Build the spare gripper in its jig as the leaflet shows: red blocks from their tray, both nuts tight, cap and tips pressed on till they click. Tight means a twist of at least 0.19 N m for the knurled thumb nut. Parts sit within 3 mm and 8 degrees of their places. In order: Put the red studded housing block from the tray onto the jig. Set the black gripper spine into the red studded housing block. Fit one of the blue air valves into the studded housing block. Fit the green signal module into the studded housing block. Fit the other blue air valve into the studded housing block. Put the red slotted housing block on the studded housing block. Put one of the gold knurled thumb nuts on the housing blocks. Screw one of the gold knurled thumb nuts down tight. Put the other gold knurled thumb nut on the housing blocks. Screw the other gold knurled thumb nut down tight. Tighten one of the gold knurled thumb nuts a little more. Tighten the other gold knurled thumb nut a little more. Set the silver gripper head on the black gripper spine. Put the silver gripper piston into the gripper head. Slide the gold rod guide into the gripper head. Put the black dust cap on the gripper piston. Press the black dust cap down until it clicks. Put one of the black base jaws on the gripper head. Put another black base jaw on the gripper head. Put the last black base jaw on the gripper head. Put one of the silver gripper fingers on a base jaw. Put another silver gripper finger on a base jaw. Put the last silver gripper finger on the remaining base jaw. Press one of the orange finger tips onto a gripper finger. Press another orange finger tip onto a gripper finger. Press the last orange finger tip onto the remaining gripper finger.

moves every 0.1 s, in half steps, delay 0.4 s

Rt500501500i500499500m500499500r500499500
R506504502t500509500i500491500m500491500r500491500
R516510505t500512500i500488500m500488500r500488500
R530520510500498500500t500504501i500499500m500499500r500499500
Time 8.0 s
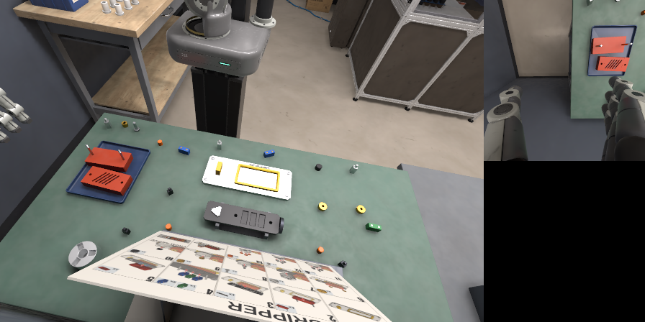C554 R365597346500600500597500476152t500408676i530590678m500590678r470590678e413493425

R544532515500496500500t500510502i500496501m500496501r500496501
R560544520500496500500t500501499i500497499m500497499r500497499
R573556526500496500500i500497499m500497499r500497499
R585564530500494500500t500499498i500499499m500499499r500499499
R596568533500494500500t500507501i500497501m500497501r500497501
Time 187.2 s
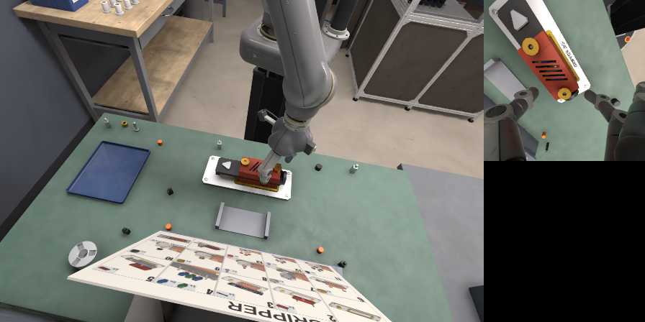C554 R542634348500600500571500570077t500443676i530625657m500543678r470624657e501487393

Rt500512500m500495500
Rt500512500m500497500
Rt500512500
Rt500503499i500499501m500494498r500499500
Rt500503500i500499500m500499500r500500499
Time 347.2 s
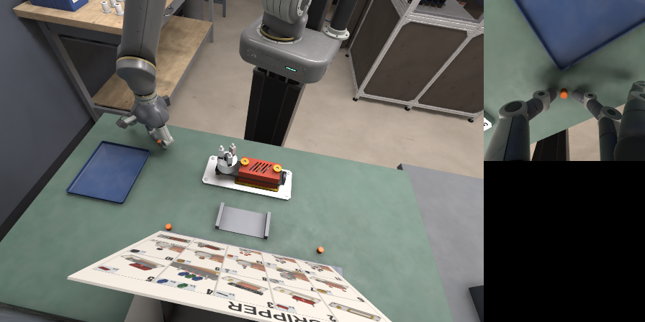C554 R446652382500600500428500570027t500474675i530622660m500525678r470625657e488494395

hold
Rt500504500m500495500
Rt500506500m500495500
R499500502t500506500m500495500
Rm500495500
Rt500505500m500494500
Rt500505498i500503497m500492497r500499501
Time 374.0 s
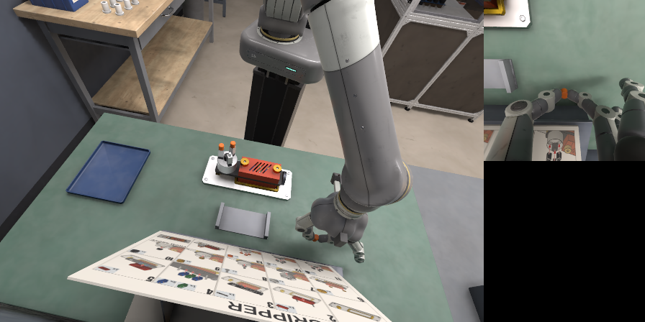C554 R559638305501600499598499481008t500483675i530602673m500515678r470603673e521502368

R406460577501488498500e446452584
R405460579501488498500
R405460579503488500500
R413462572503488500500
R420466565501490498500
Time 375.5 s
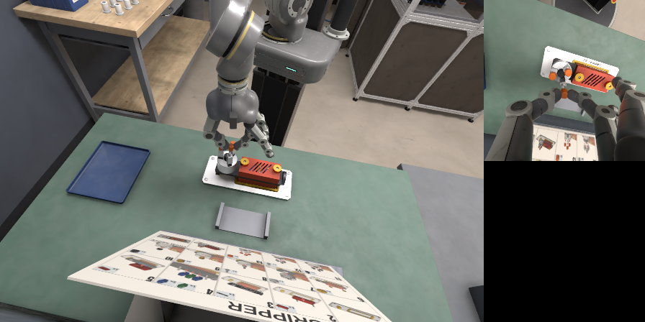C554 R506614350503600500600497506008t500483675i530594676m500515678r470599675e500474419

hold
R500502500
R499506502
R499510502
R499510502
R499510502
R499510502
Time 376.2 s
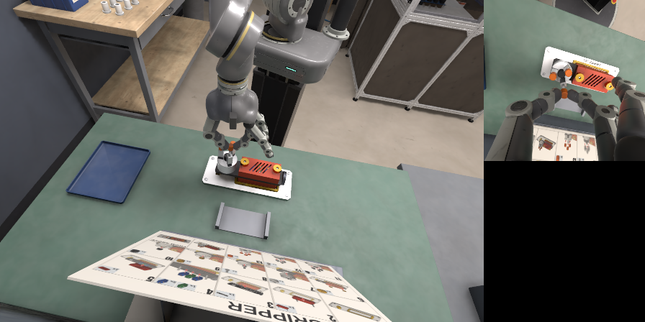C554 R506615350503600500600497506008t500483675i530594676m500515678r470599675e500474419

R500510500
R500510500
R500510500
R500510500
R500510500
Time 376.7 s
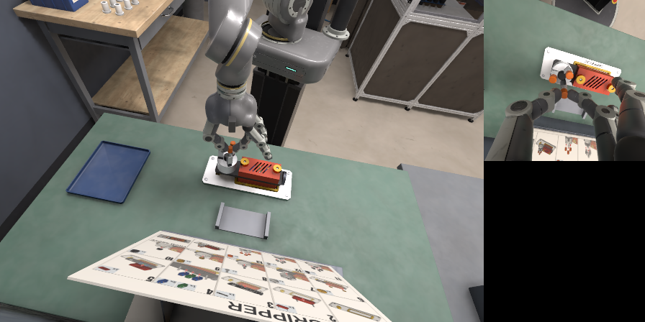C554 R506618351503600500600497506008t500483675i530594676m500515678r470599675e499475417

R500510500
R500510500
R500510500
R500508500
hold
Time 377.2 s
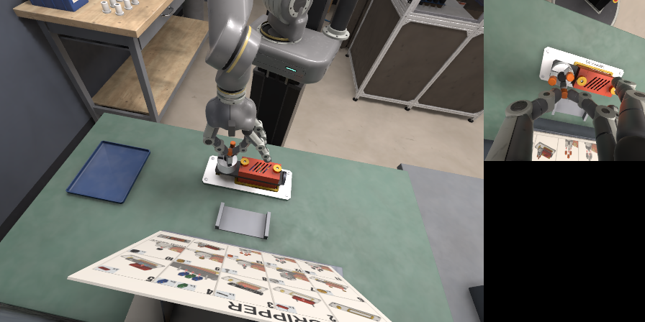C554 R506620351503600500600497506008t500483675i530594676m500515678r470599675e497477415

R500500500
hold
hold
hold
hold
hold
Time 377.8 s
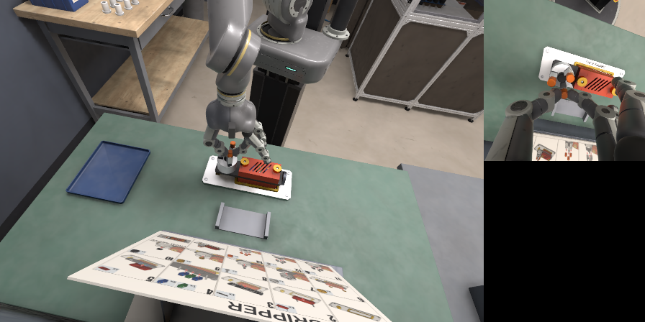C554 R506621351503600500600497506008t500483675i530594676m500515678r470599675e497477415

R499506502
R499510502
R499512502
R500514500
R500514500
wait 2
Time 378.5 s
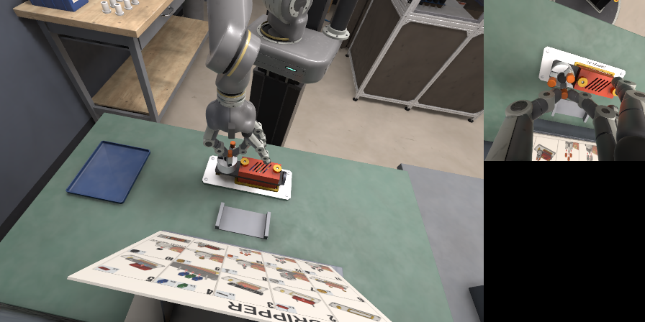C554 R506622351503600500600497506008t500484675i530594676m500515678r470599675e497477414

R500506503501500498500t500511496m500480492
R500500503t500499500m500499500
R499500502t500499500m500501500
R500502500t500498500m500502500
Rt500497500m500503500
R500500500t500491500i500509496m500508500r500507496
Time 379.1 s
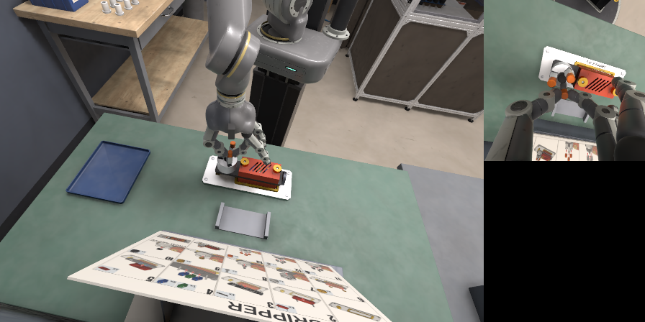C554 R506622351504600500600496506009t500483675i530594676m500515678r470599675e496478414

R500492500t500481500i500517491m500517499r500514491
R502482501t500475501i500517491m500523500r500515491
R505474504500508500500t500472501i500516489m500526500r500514490
R512470507500516500500t500481500i500515489r500513490
R522464511500528500500i500512491r500510492
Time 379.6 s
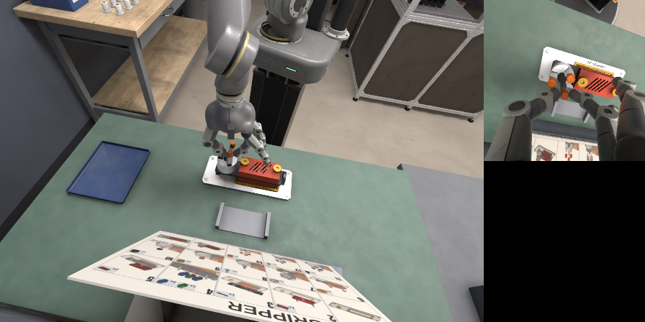C554 R506621351504600500600496506027t500474675i530602673m500524678r470604672e497477415

R532460514500542500500r500507494
R541460519502554501500t500498500i500502498
R549462525502566501500i500501499
R557466528502576501500i500502498r500503497
R561470529502580501500i500504497
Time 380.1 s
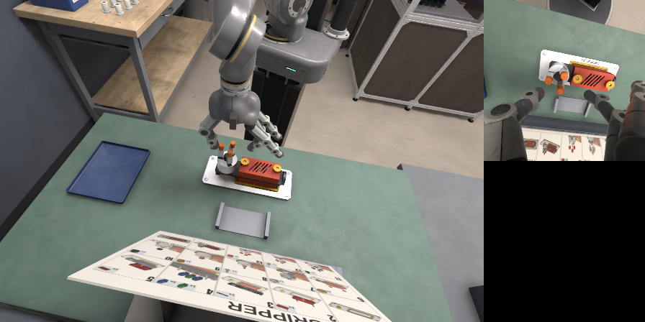C554 R510612353504600499599496484078t500448676i530623658m500550678r470624658e506471421

R559474528503576500500
R553478523503570500500i500502498
R543482520503558500500
R535486517501546498500
R524492511501532498500
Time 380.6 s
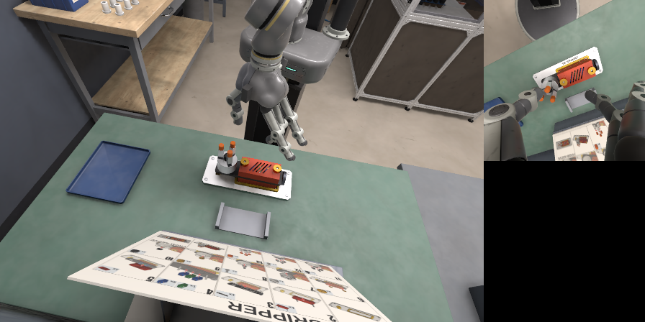C554 R526603360501600499564498424079t500447676i530624658m500550678r470622659e529463430

R515494506501520498500
R506496502501510498500
hold
R500500500
hold
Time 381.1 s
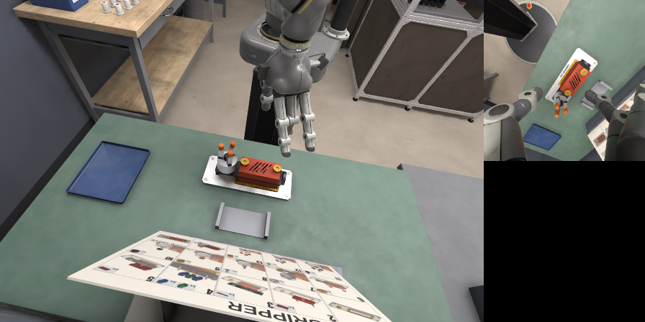C554 R534600364500600499529499404079t500447676i530625657m500550678r470622659e540462435

hold
hold
hold
hold
hold
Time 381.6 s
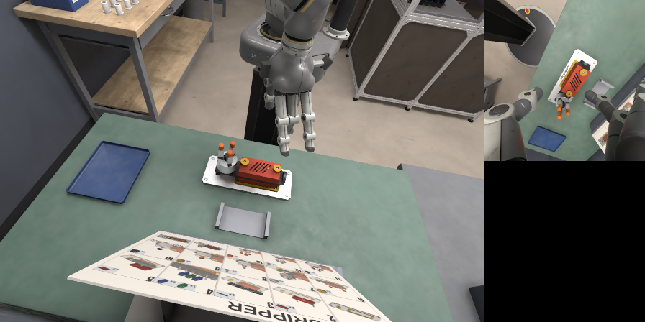C554 R535599364501600500528500404079t500447676i530625657m500550678r470622659e540462435

hold
hold
hold
hold
hold
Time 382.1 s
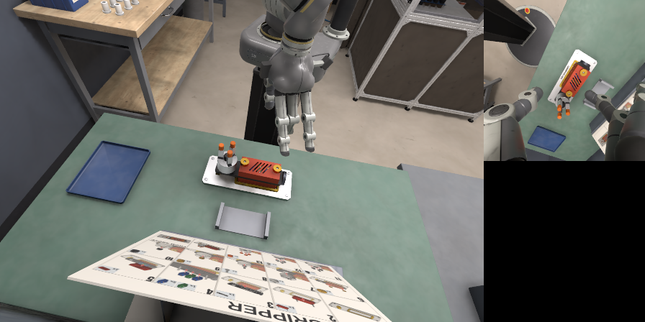C554 R535599364501600500528500404079t500447676i530625657m500550678r470622659e540462435

done
